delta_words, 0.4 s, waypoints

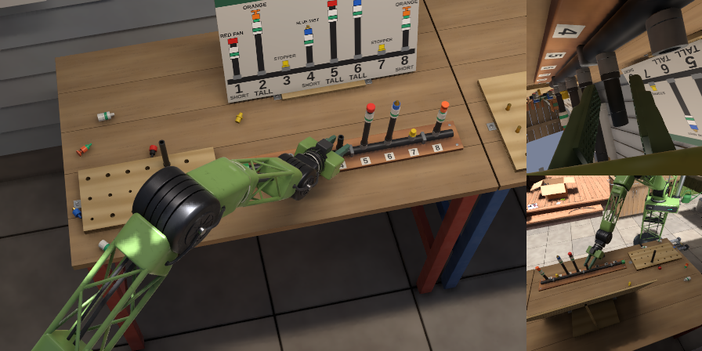R 180 1673 1055, 55 48 68, -78 1 62, 32. Base. Camera 1736, -1 87 50, 100 1 0

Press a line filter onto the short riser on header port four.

R left 28 up 18 near 22 tipaway 1 open 5 B500500500
